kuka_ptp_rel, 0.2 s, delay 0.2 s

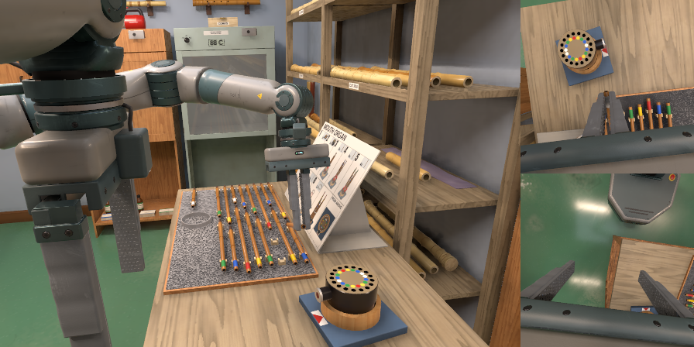R joints 111 50 -88 123 -68 97 -105, 469 -231 278, 0 0 -100, 0 100 0, 128. L joints 100 27 -106 70 -67 73 -50, 743 145 147, 2 -24 -97, -100 -2 -1, 9. Torso joints 617. Base. Camera 567 -526 489, 13 94 -31, 99 -14 -3

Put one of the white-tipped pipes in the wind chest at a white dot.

L: PTP_REL {A1 -1.69, A2 0.50, A3 4.43, A4 -2.97, A5 4.45, A6 -0.51, A7 -3.27}
L: GRIP(0.0)
